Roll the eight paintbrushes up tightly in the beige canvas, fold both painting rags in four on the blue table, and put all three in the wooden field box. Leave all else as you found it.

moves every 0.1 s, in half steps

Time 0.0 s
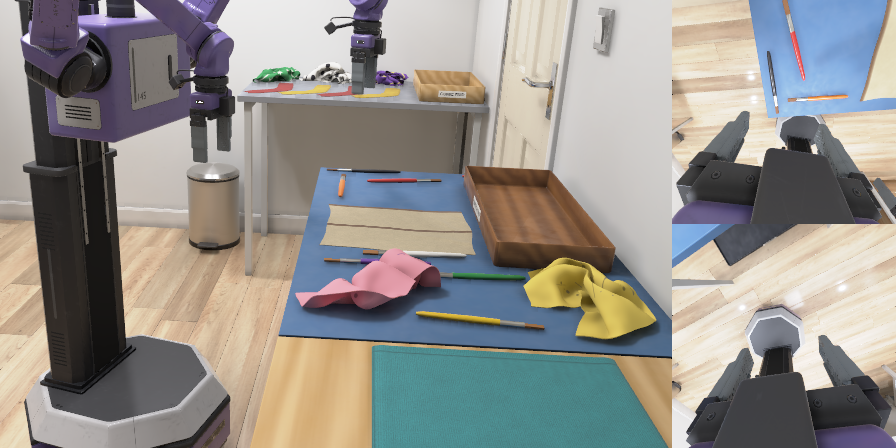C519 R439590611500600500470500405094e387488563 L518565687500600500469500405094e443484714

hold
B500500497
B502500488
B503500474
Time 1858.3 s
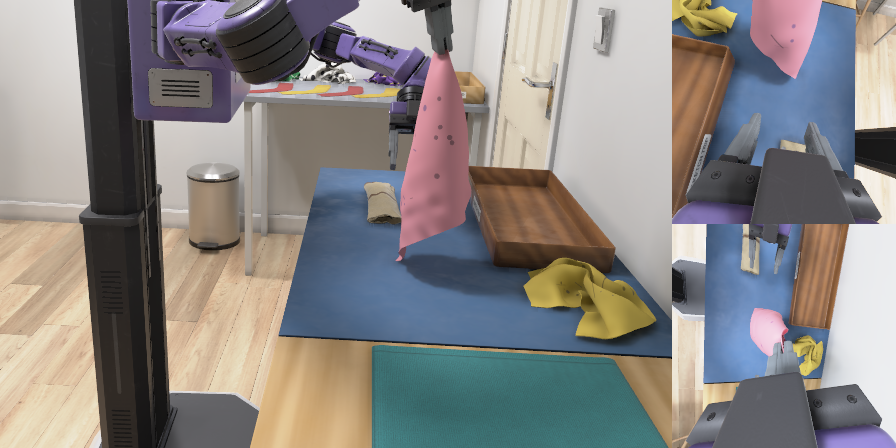C519 R542525541524592530591468527003e478516474 L540587591497578437400500505064e499538698

R500496500489464488500 L503502495493500501500
R499496498489464488500e497494500 L502502496493500501504e493518501
R499496498491464489500 L500500494492500499500
R499496498492464488500 L502502493490500501503
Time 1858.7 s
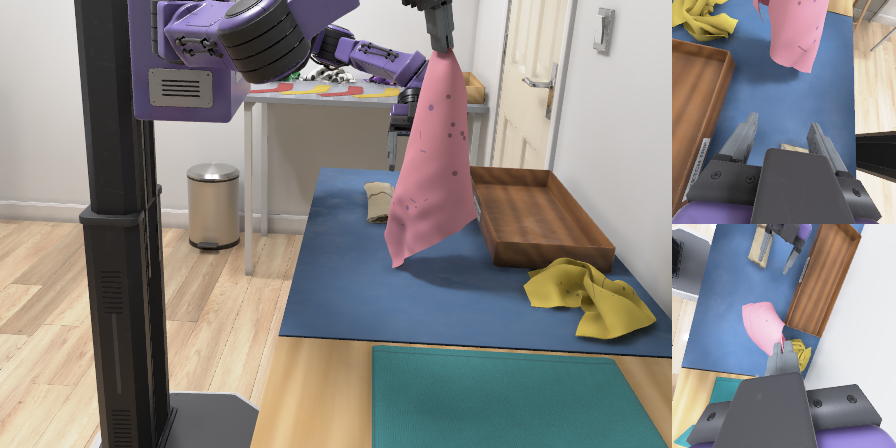C519 R542524541524592530580464548003e478516474 L540587590497575434400500505072e499541698

R499496498492464488500
R500496497491464487500 L503502495493500501504
R502498499489464488500 L503500495493500501500
R500498500489464488500e500496500 L502500493492500499503
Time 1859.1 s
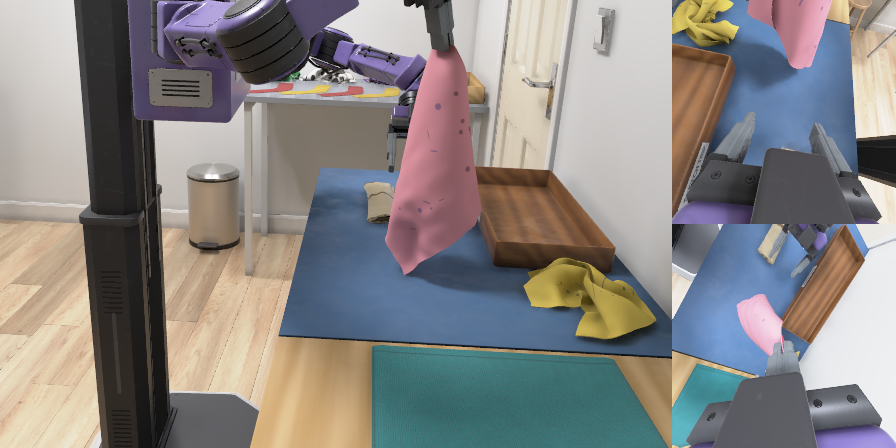C519 R542524541524592530567462563003e477516474 L540587589497572431400500505079e498543698

R500498500491464489500 L502502493490500501500
R499496498491464489500 L502502493492500499503
R499498498491468489500 L502502496493500501500
R499498498492472491500 L502500496494500500500
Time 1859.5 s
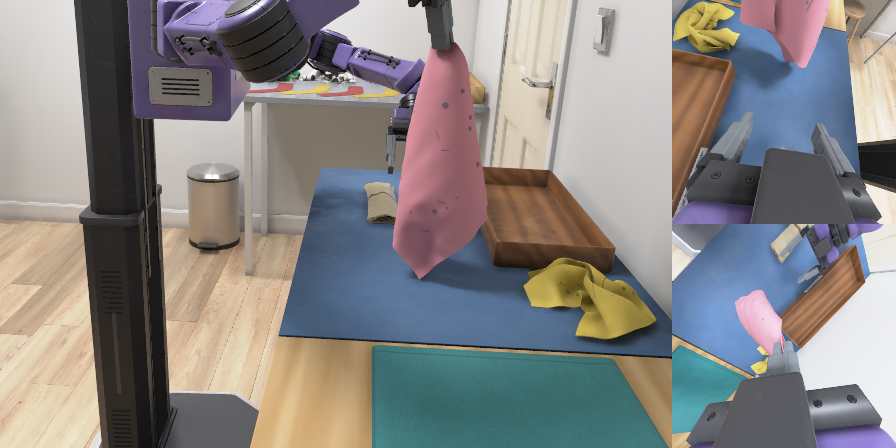C519 R542523541524592530548462579003e478516474 L541588588497569427400500505085e497544698

R500498500495480494500 L502500496496498501500
R500498500496486495500
R500498500
hold
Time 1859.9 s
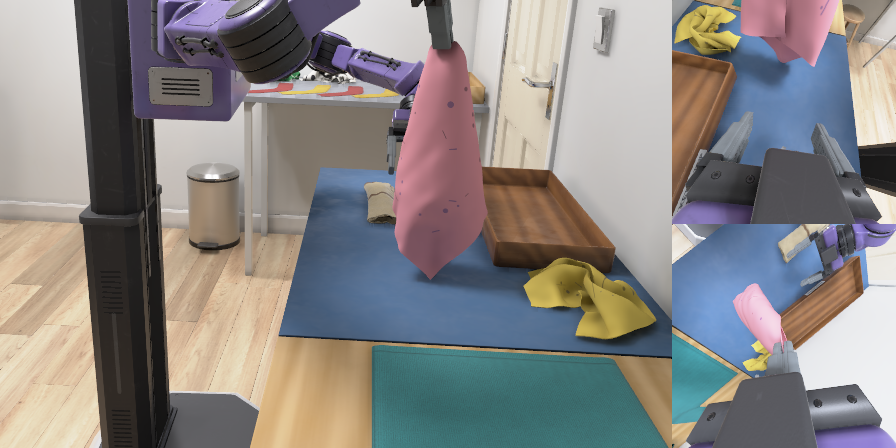C519 R542523540524592530539463584003e478516474 L541588587497567426400500504085e497545698

hold
hold
hold
hold
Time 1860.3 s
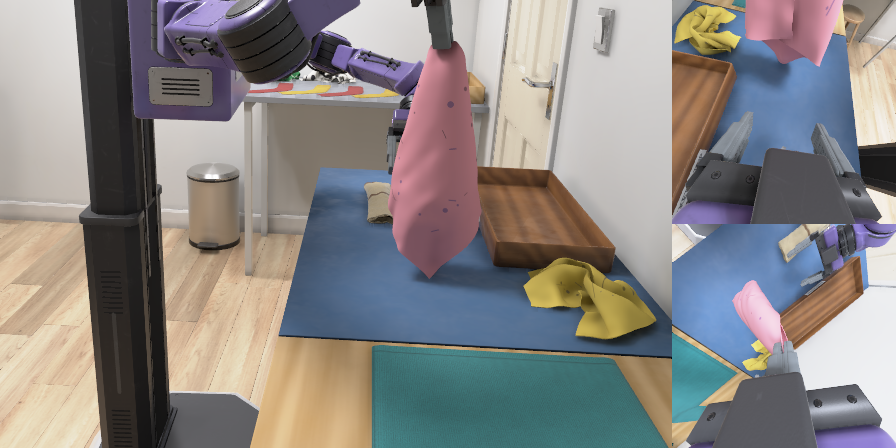C519 R542523540524592530538463585003e478516474 L541588587497567426400500504085e497545698

hold
hold
hold
hold
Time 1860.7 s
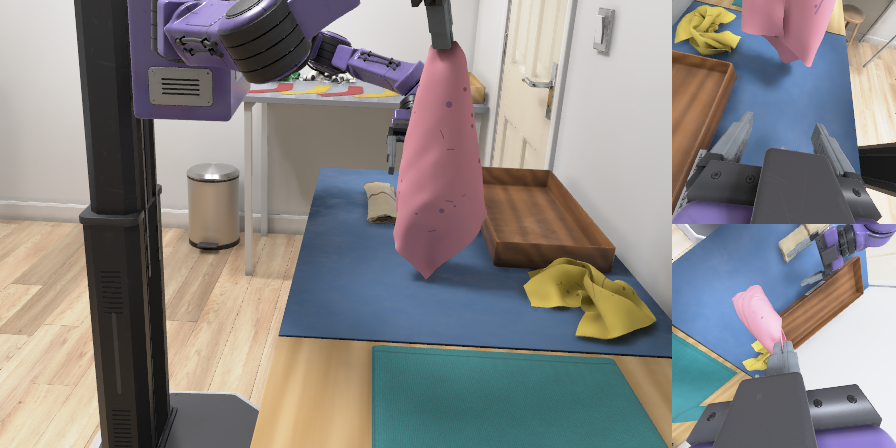C519 R542523540524592530538463585003e478516474 L541588587497567426400500504085e497545698

hold
hold
hold
hold
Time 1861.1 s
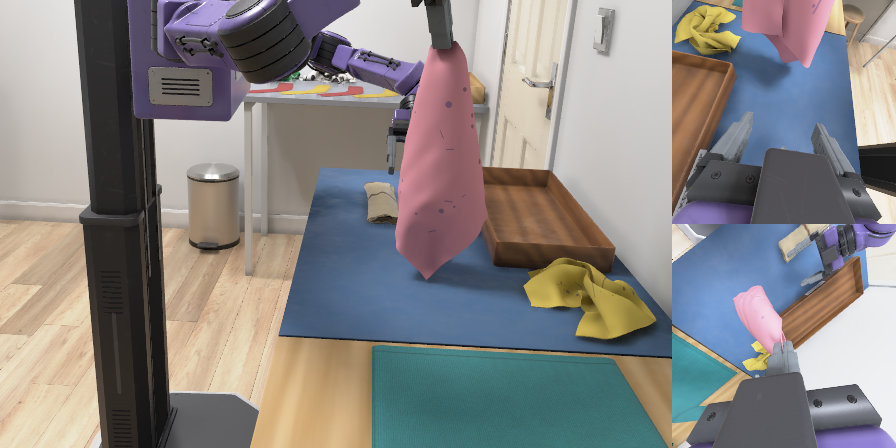C519 R542523540524592530538463585003e478516474 L541588587497567426400500504085e497545698

hold
hold
hold
hold
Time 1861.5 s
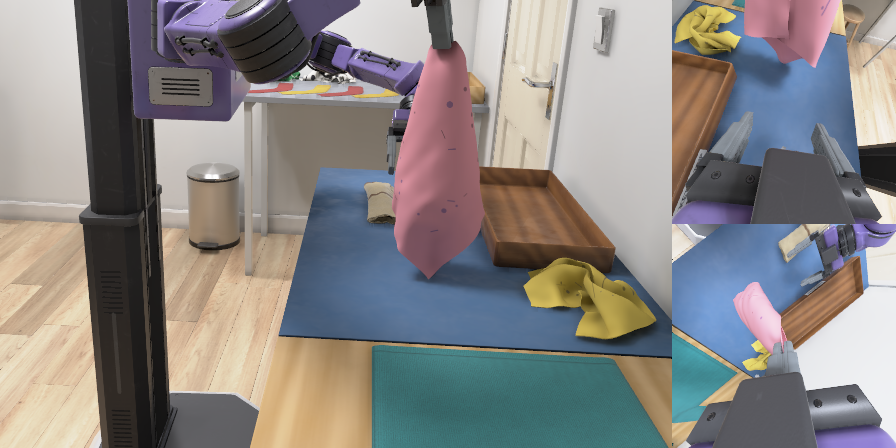C519 R542523540524592530538463585003e478516474 L541588587497567426400500504085e497545698

hold
hold
hold
hold
